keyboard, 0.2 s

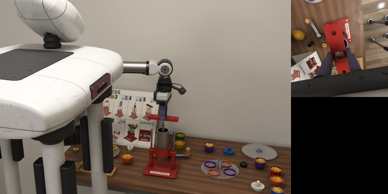R 87 602 1471, 0 100 0, -24 0 -97, 33. Base. Camera 874, 0 33 94, 100 -1 0

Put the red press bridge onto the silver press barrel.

> f13 s1 x33
